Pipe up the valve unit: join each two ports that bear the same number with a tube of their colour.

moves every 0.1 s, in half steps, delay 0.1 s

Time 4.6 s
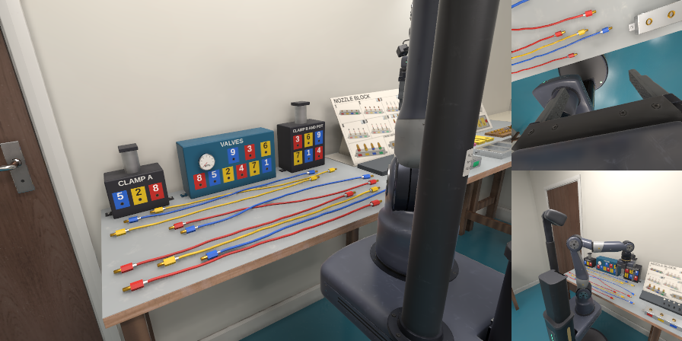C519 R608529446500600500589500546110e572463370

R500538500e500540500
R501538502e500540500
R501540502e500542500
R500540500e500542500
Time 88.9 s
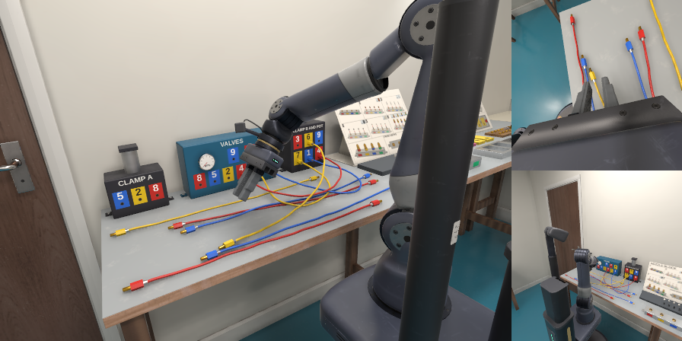C519 R484570409445577468449500586021e575486380

R473570456498484501500
R485556477
R495530491
R501510497
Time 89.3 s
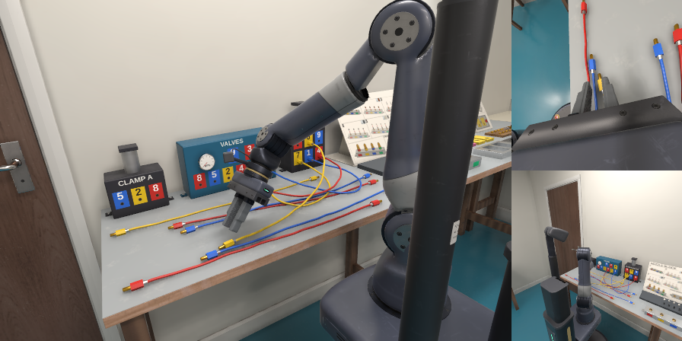C519 R478584400448577462441500581021e565487386

hold
hold
R496508505
R490518506
R493526504
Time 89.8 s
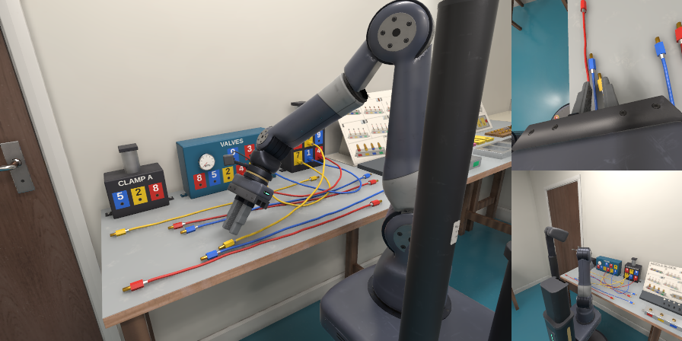C519 R478585400448577462441500581021e564487387

R501528502
R503524501
R501518502
hold
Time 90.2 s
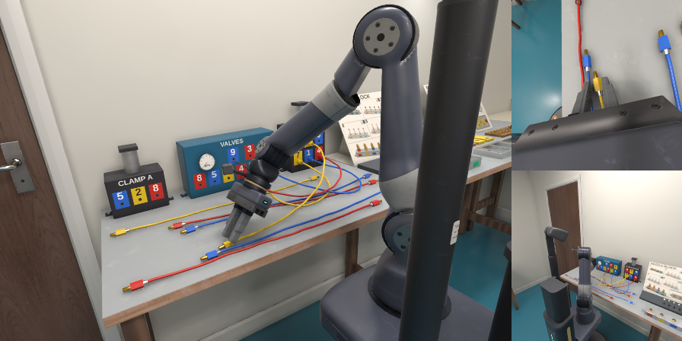C519 R477591401448577462441500581021e559488390

hold
R502498499
hold
hold
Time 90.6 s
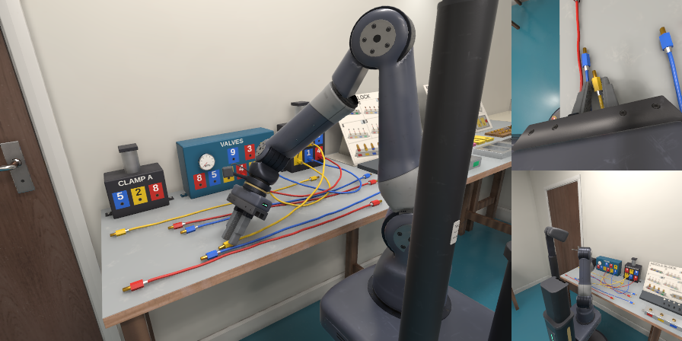C519 R477592401448576462441500581021e558488390

hold
R502500499502500499479
hold
R501500502500500500500
hold
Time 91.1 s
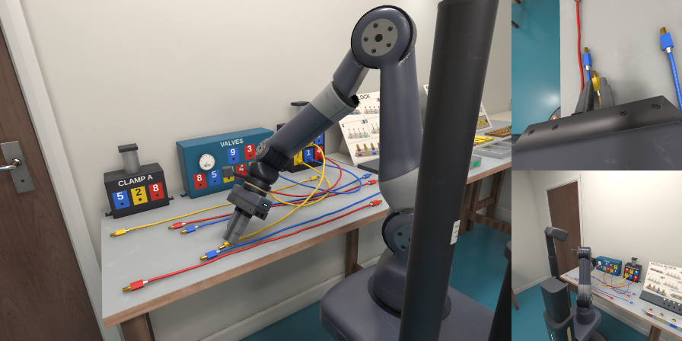C519 R477592401448577463441500581013e559488390

R501502502
hold
hold
R502482503500502500500
R504462507500506500500
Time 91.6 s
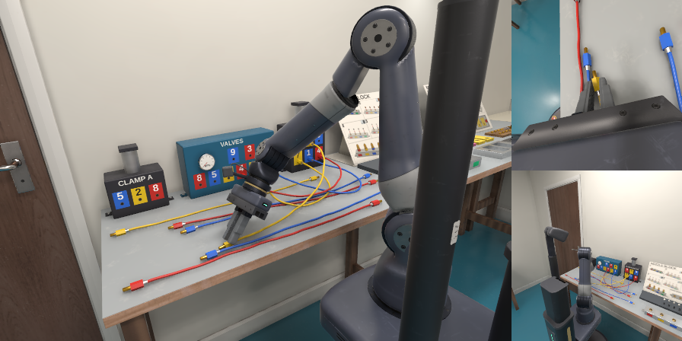C519 R477590401448577462442500581013e560488389

R507440517501514502500
R512424530501524502500
R520420544500534500500
R525424557500540500500
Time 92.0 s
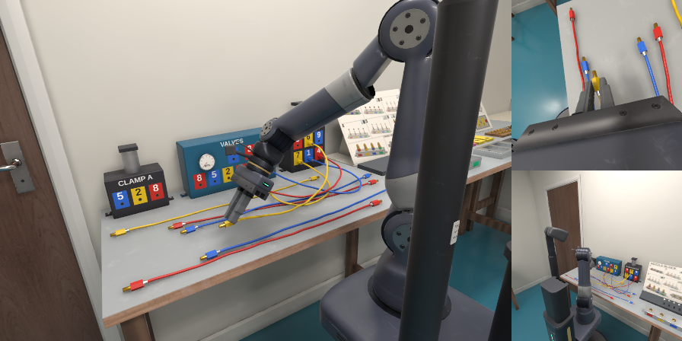C519 R479578406443577470453499588013e568486384

R532434569500546500500
R538442580500552500500
R540454585501556502500
R542464589501558502500
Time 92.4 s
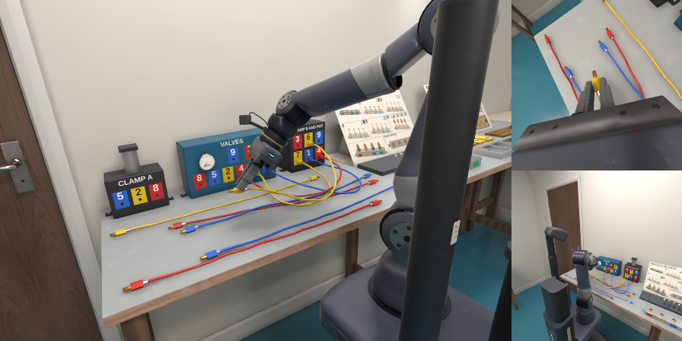C519 R486564422436577492488500599013e581486375

R547472593500560500500
R546476596500562500500
R548482599502562499500
R546488600502562499500
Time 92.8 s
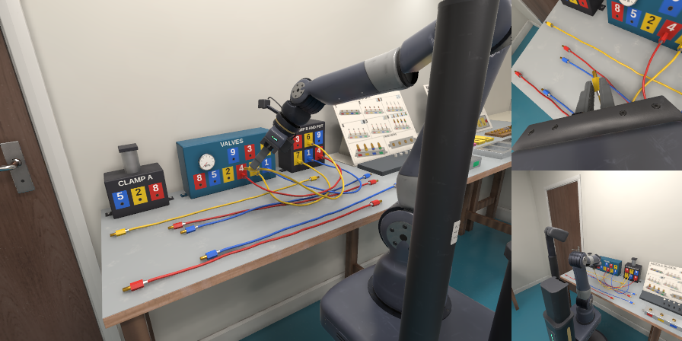C519 R497558442439576521533500594013e585487369

R545494601500560500500
R541500598500556500500
R539504602502552499500
R534508602502548499500
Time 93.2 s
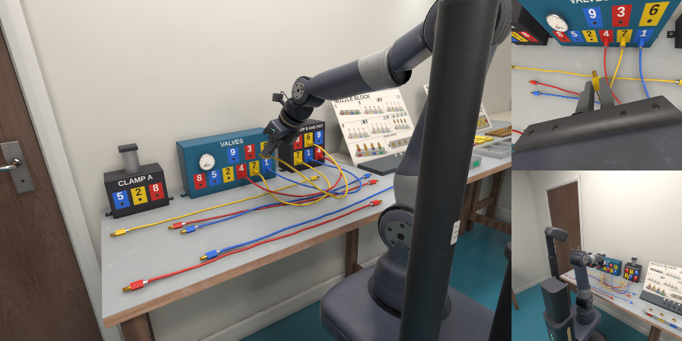C519 R507557466456576547573500568013e580486374

R528516599500540500500
R522524598500534500500
R512532592502522499500
R502534581502512499500
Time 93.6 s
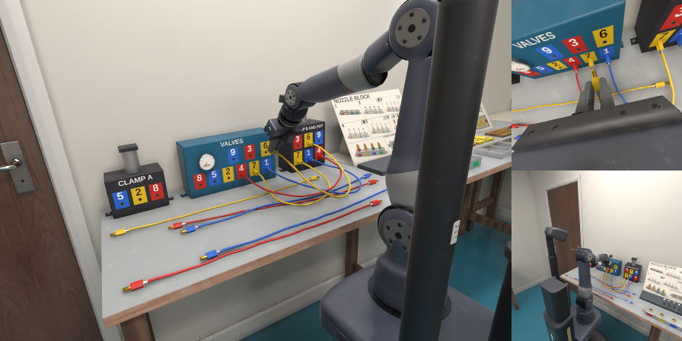C519 R512560485468576556587500549013e574486383

R495532560
R493526541
R495516519
R498506505
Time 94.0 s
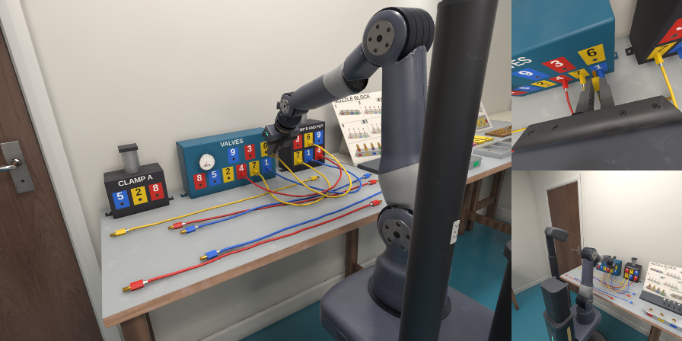C519 R511567497471576558589500546013e566488396

hold
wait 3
R501498497
hold
hold
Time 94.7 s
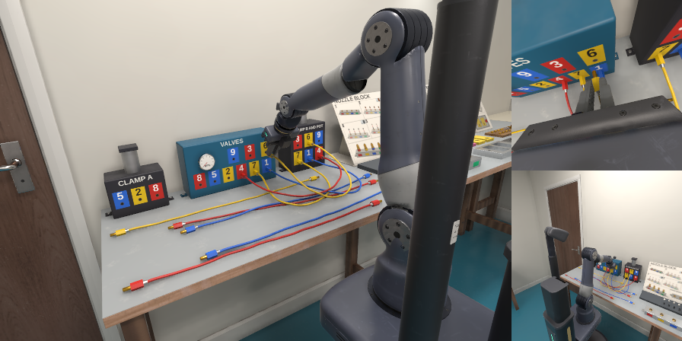C519 R511567497471576558589500546013e566488396

hold
R502500508
R503500517497500499500
R502500520
R501498518
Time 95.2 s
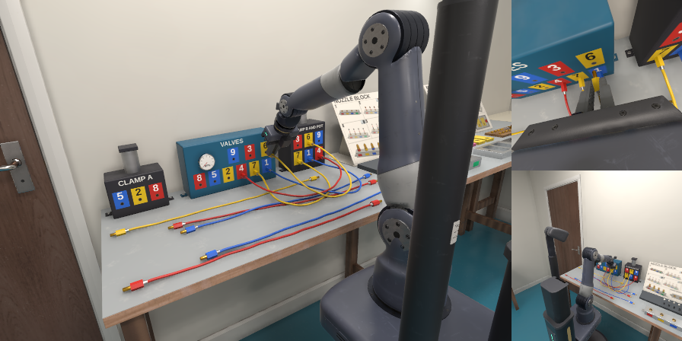C519 R511567499471577557589500546013e566488397

R498498513
R495498512
R494498510
R495498512
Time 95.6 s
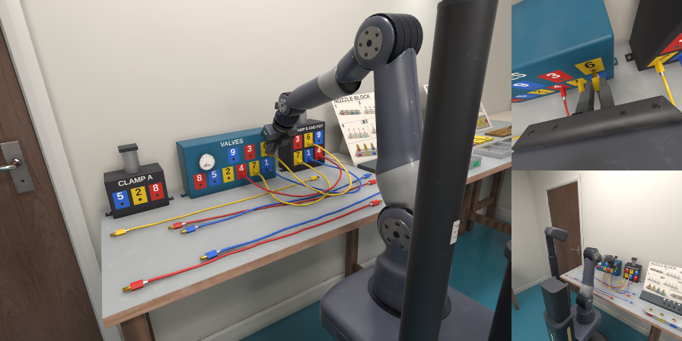C519 R510567502471577557589500546013e565489400

R494498515
R492500518
R489500525
R486500528
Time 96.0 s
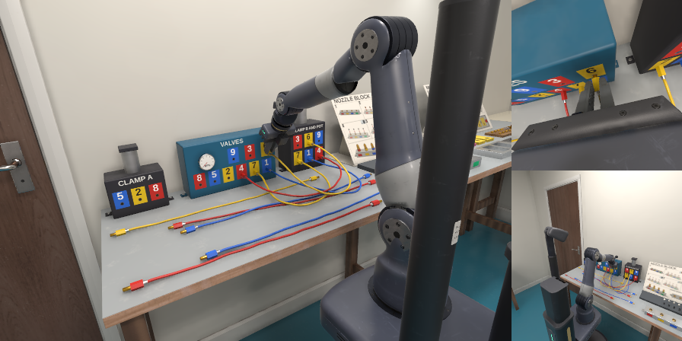C519 R509567504471578556589500546013e563490402

R484500532
R484500537
hold
hold
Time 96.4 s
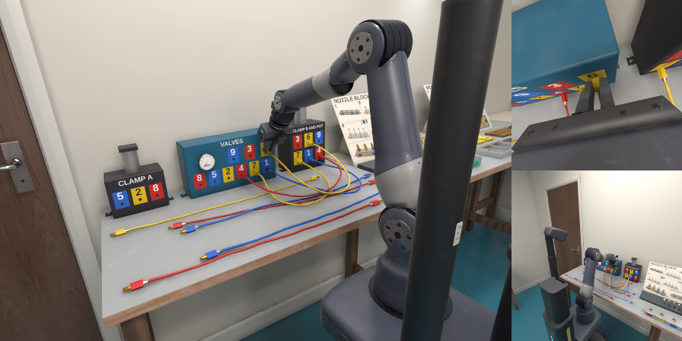C519 R508567506472580554589500546013e562491405

R494500517
R498500508
R502500499
R505500493
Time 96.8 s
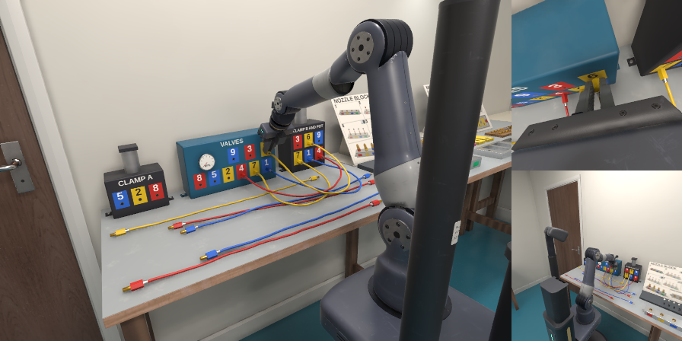C519 R508567506471578555589500546013e562491405

R507500492
hold
hold
R506500494499502498519
R504500495
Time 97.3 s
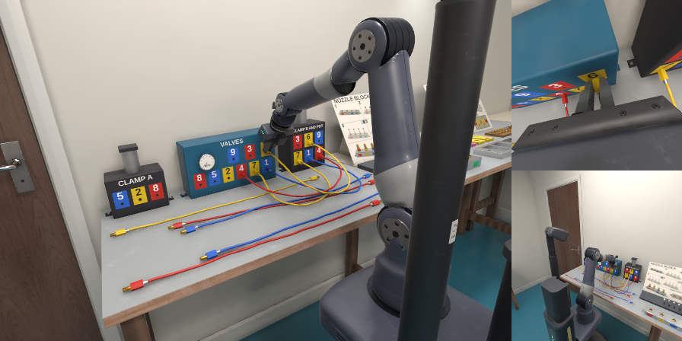C519 R508567506470576557589500546013e563490403

R505500497
R504496495
R505480484
R498462467500498500500
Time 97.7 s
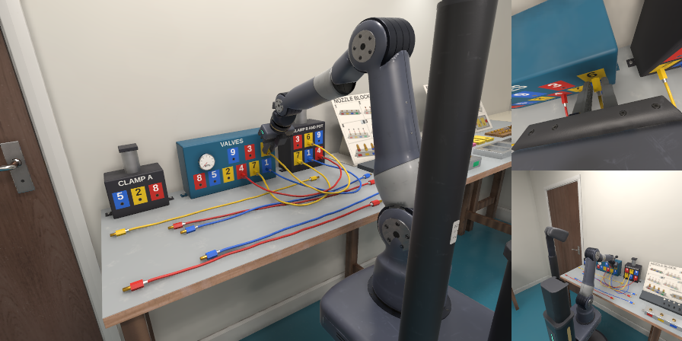C519 R508566506471577557589500545023e563490403

R471456443500490500500
R439462427500480500500
R414474420500470500500
R404484423498466501500
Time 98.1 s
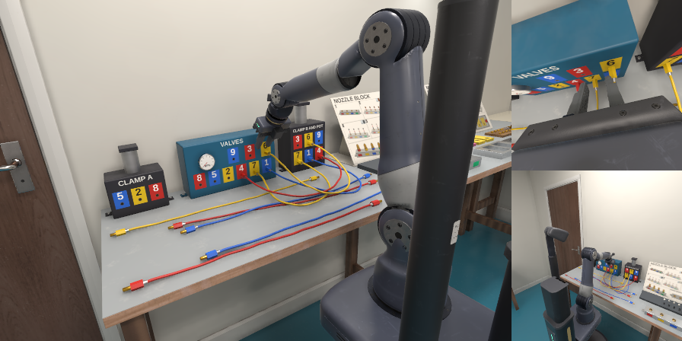C519 R501558494467577555585500552032e566488395

R397490422498462501500
R398492424500458500500
R396494425500452500500
R396498425498450501500
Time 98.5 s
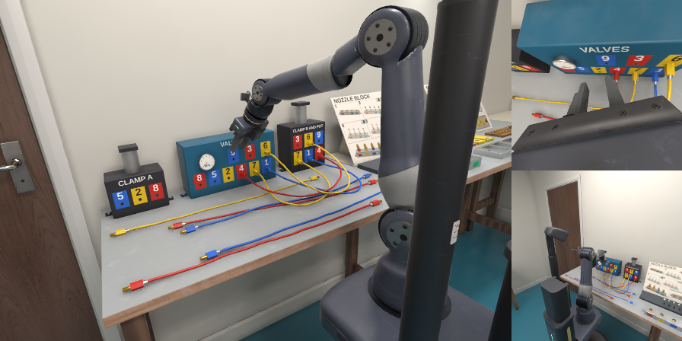C519 R479556477453577543567499574032e563488393

R395502426498450501500
R395504426499448503500
R393506427499448503500
R396508428500448500500
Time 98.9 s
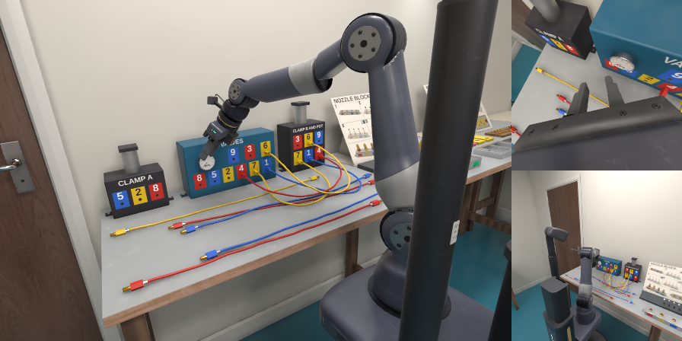C519 R453556459439577519531500595032e552491397

R396514428500450500500
R396520428499450503500
R402526431499454503500
R403532433498456501500
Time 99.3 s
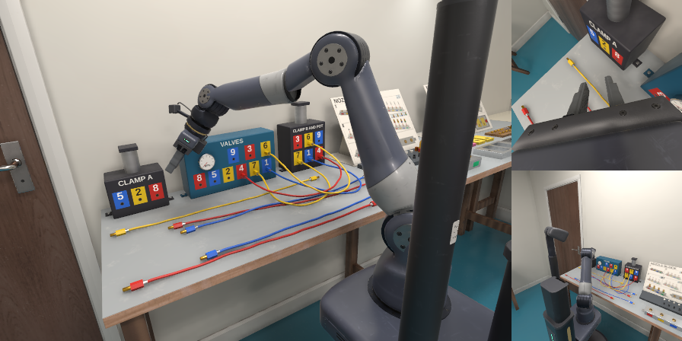C519 R433559445436577499498500600032e540496401

R407542435498460501500
R411554439499464503500
R424568446499468503500
R437578453501474502500
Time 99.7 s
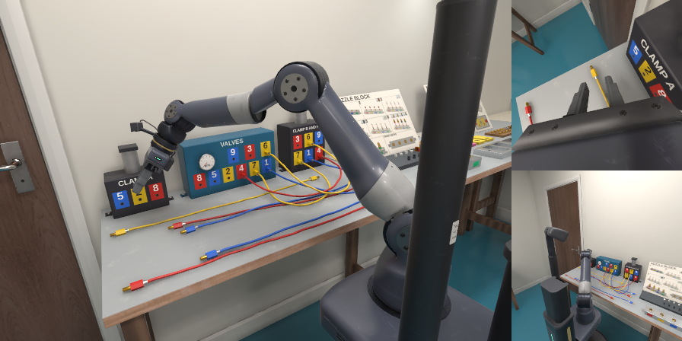C519 R410570429440577477465500594032e518512406

R460572470500484500500
R480556484498492501500
R494528494
R501508497
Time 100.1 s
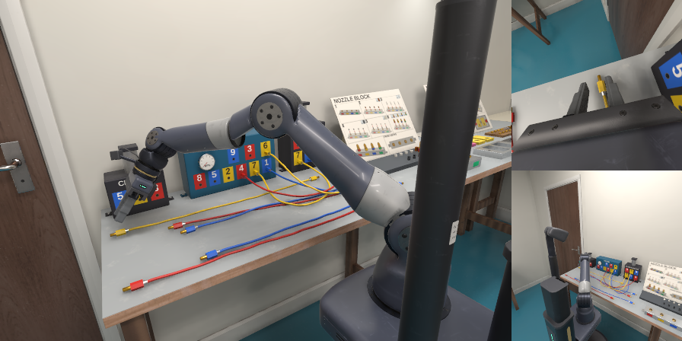C519 R402584424443577470455501589032e511520407

hold
R503498501
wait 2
R503496501
R503494501
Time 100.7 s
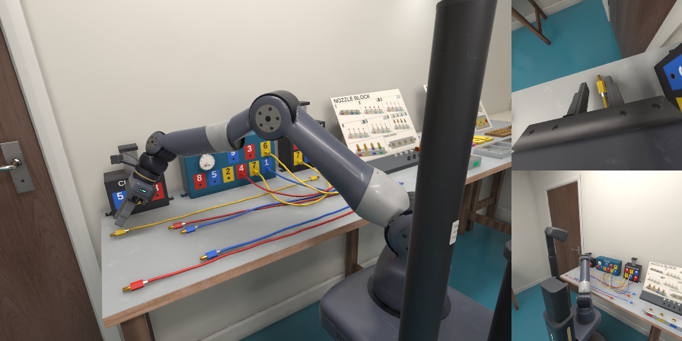C519 R402585424443576470455501589032e511520407

hold
hold
hold
R503510501
R504522503503500501500
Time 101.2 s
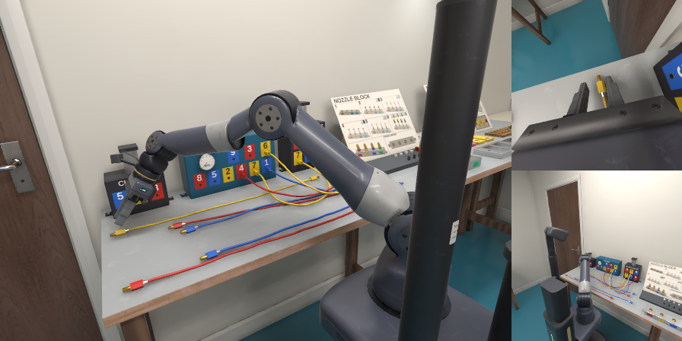C519 R402586424443576470455501589032e511520407

R502530503
R503532501
R503526501
R503516501
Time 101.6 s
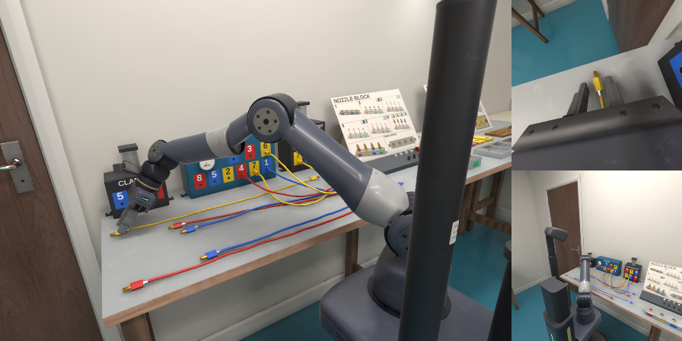C519 R402592424443577471455500589032e510522408

R503508501
hold
hold
R502498499500500500468
hold
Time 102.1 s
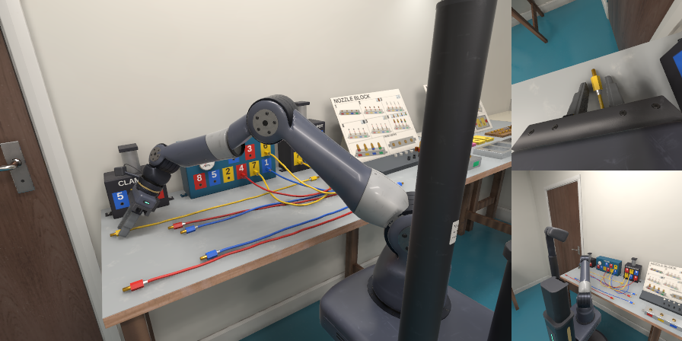C519 R402594425443577471455500589032e509523408

hold
hold
hold
hold
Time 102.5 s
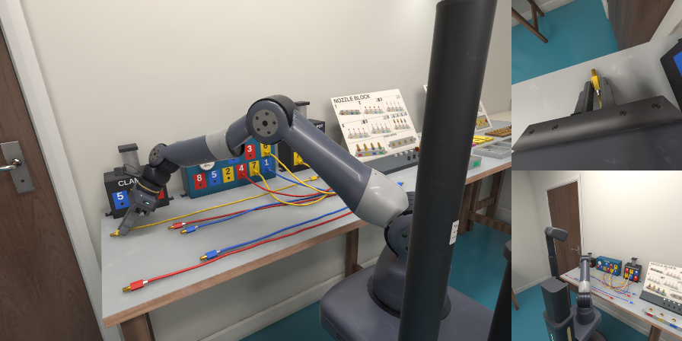C519 R402594424443577471455500589015e509523408

R503494498
R501474486
R499452469
R496432443
R495422421
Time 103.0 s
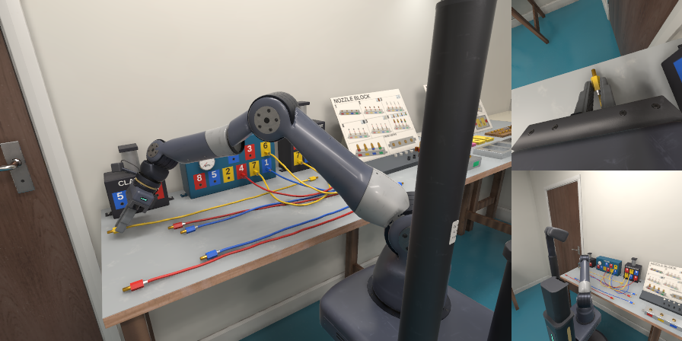C519 R402589421443577471455500589015e510520406

R495420404
R497424401
R497424396
R497428396
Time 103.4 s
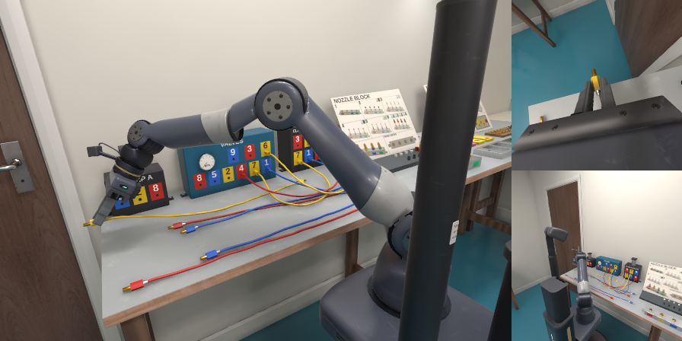C519 R400572402443577471455499589015e514512396

R500430393
R502434393498498501500
R504434392
R506438391500500500500
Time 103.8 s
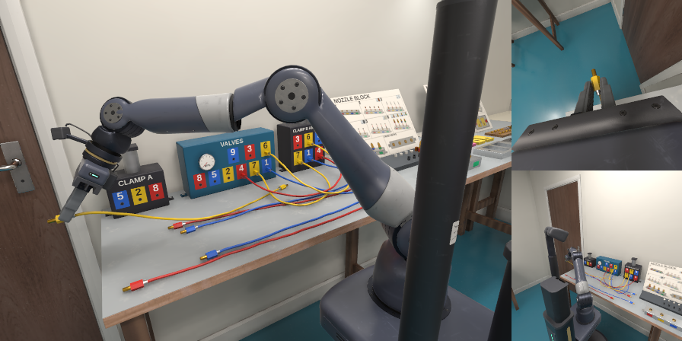C519 R400557379443577471455500589015e517508385

R509440392500506500500
R511444393500512500500
R513444392500518500500
R516442393499522503500
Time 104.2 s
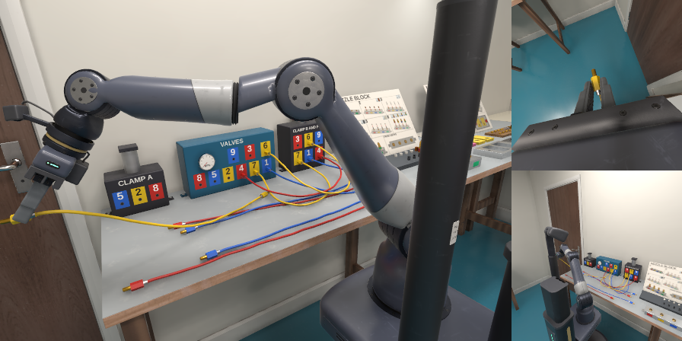C519 R401545355442577474459500591015e520506375

R520444393499526503500
R523446402500530500500
R529444429500534500500
R534448474498536501500
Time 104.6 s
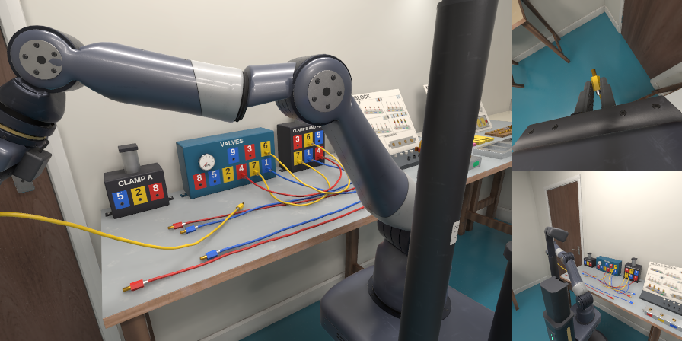C519 R405533332437577486478499597015e521506362

R529474543498538501500
R518504602500540500500
R508524630500542500500
R507532631500544500500
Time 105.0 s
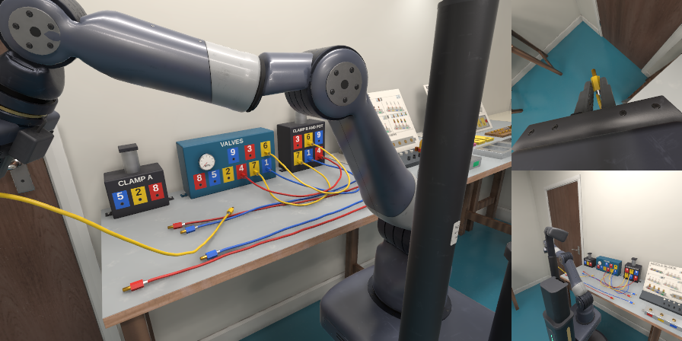C519 R410527338435576505507500600015e526502362

R509538628500546500500
R510542625500544500500
R509548623500544500500
R509552619500544500500
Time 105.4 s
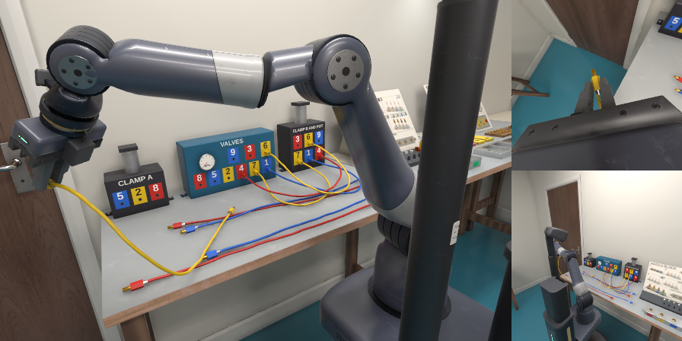C519 R412536366440576525539500592015e529499369

R511556615500542500500
R512560612502538499500
R512566612502538499500
R510568609500536500500
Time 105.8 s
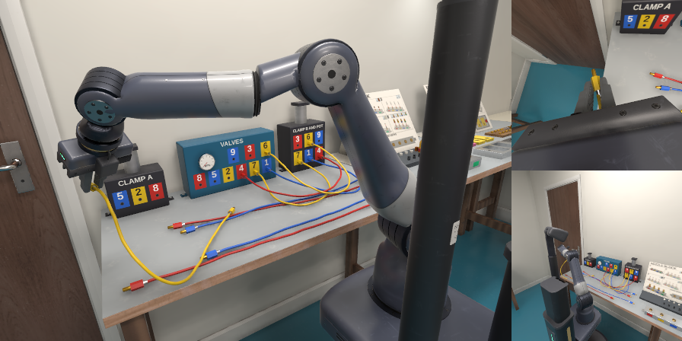C519 R414548392451576543566500575015e527501374

R506568606500532500500
R506570605500530500500
R502570602501526502500
R497570602501522502500
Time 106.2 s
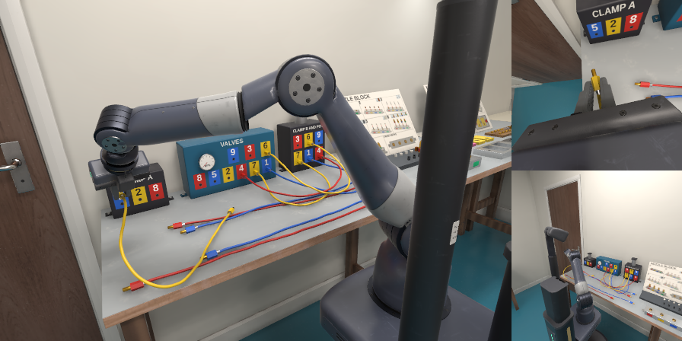C519 R415564416464576554583500556015e520505381

R491570599500514500500
R485566593500506500500
R483552576
R484536554
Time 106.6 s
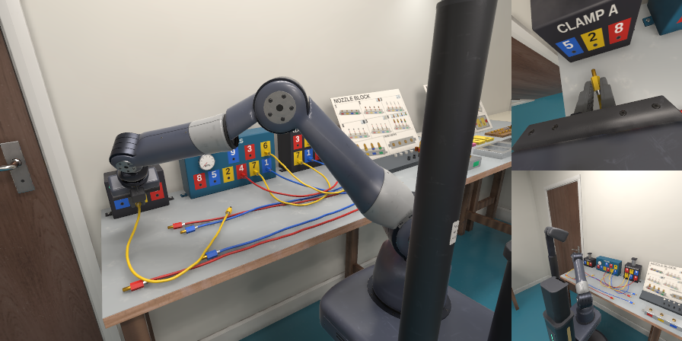C519 R413579437470576558589500546015e511514389

R490516528
hold
hold
hold
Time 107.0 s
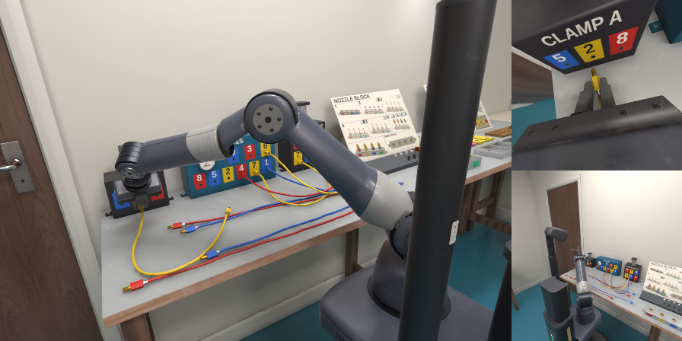C519 R410584445470576558589500546015e508518393

hold
hold
R502498499
hold
hold
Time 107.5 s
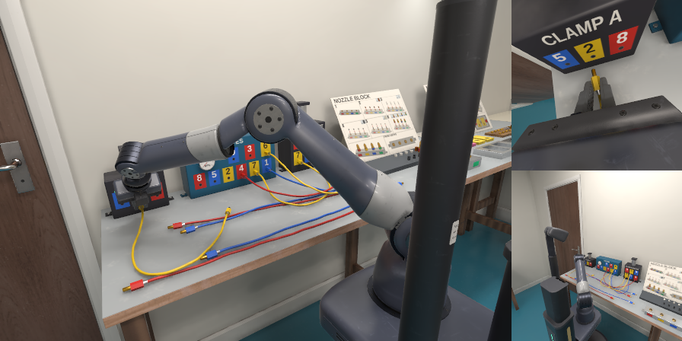C519 R410584445470576558589500546015e508518393

R502498508
R500498516500502500500
R497498520
R496498518
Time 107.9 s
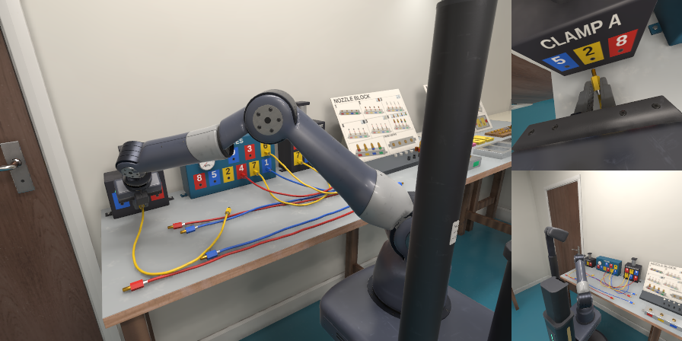C519 R410584447470576558589500545015e507519394

R497498515
R496498514
R496498514
R496498514
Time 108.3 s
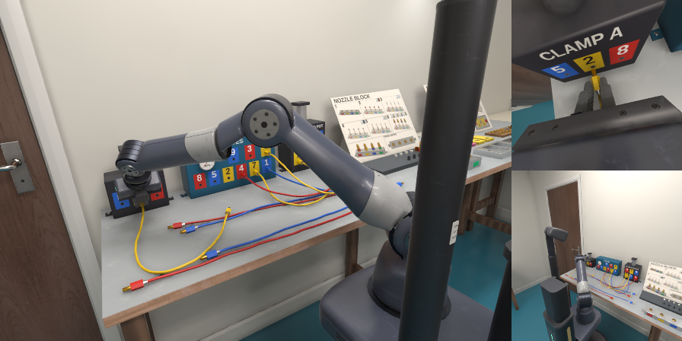C519 R409585451471576558589500545015e506522396

R494496515
R493498516
R489498522
R487498526
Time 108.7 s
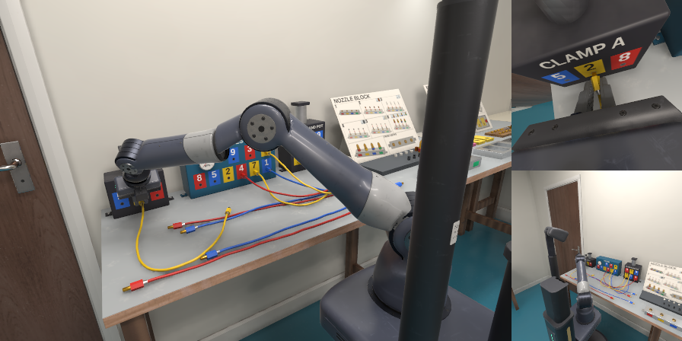C519 R408585453471576558589500545015e505523397

R486498528
R485498531
R487498526
R488498523
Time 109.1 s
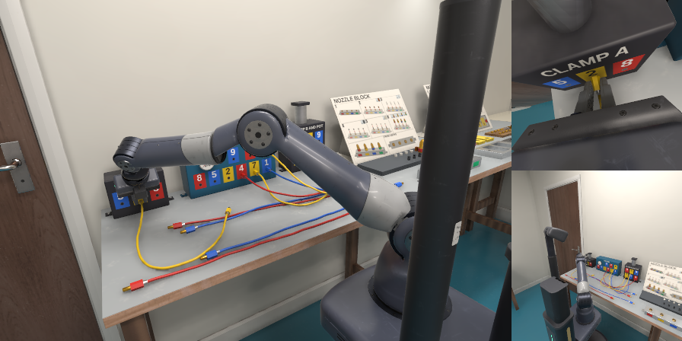C519 R407585454472578557589499545015e503526399

R493498516
R498498505
R503498498
R507498492
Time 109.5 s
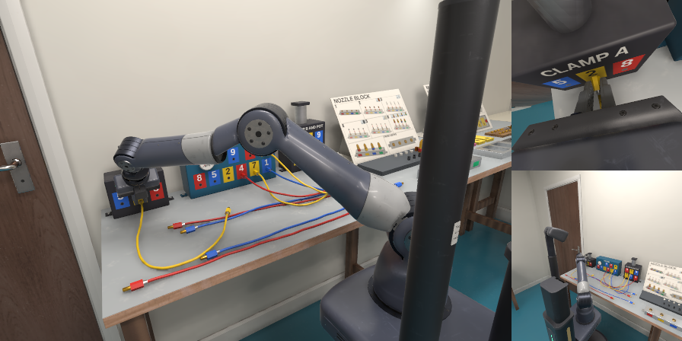C519 R407585454472577557589500545015e504525398

R507498492
hold
hold
R506498494499500498510
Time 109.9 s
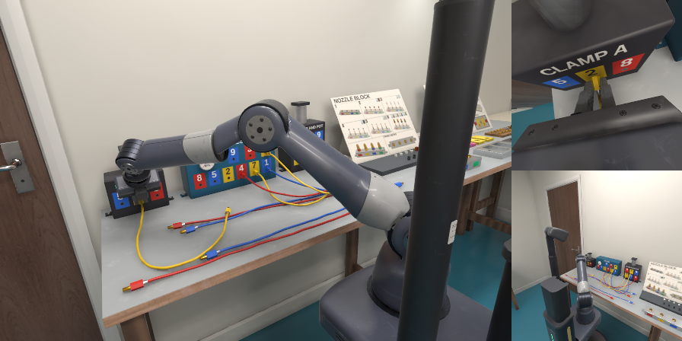C519 R407585454470576558589500545015e505524398

R504496495499500498506
R502496499
R502494499
R510480490
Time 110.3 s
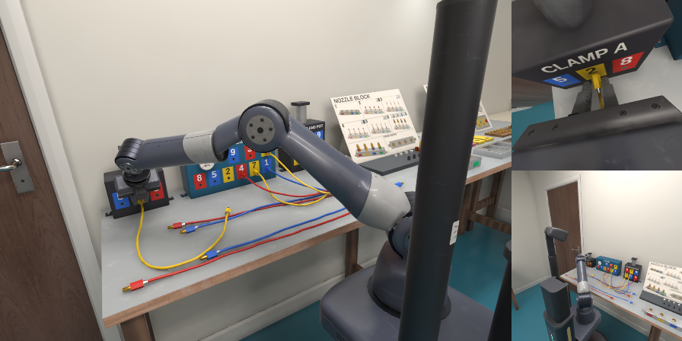C519 R407584454471576558589500545021e504524398

R522460478500502500500
R552452471500508500500
R585452468498514501500
R606464477498520501500
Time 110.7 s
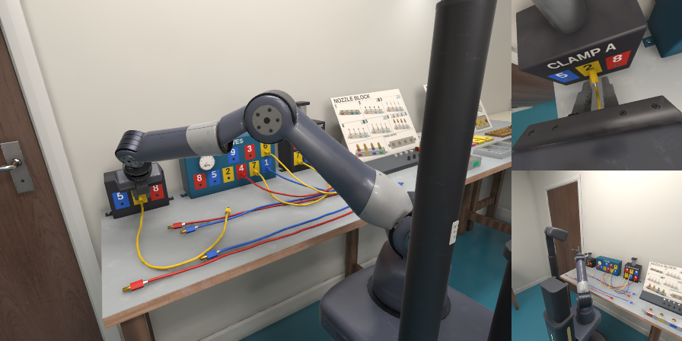C519 R415577449473576559591500542021e513512394

R618478485500526500500
R623490491499530498500
R626496492499530498500
R627506494499530498500
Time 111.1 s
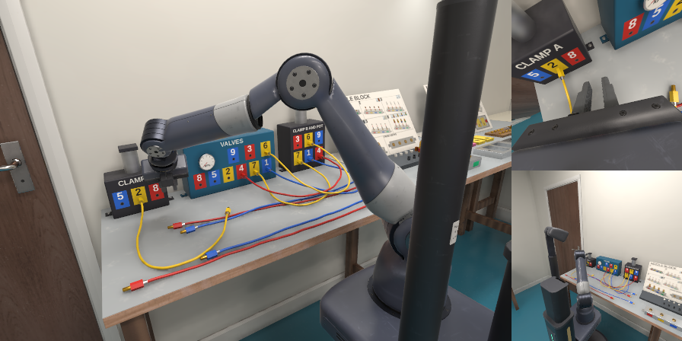C519 R437573446483576562597501526021e525502390

R625514494499530498500
R614532496499526498500
R603546495500522500500
R573550496500516500500
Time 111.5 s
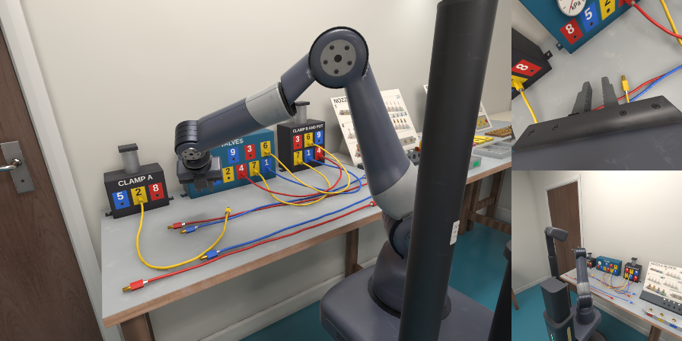C519 R463576444496576564600500506021e539494388

R544542496499508498500
R520526498
R507508501
hold
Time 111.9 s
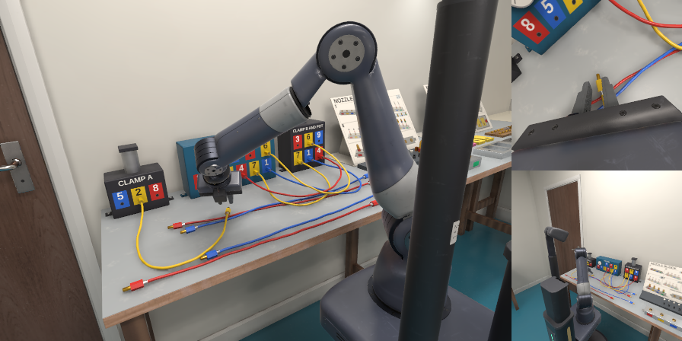C519 R473585443501576564600500499021e541493388

hold
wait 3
R501500502
hold
hold
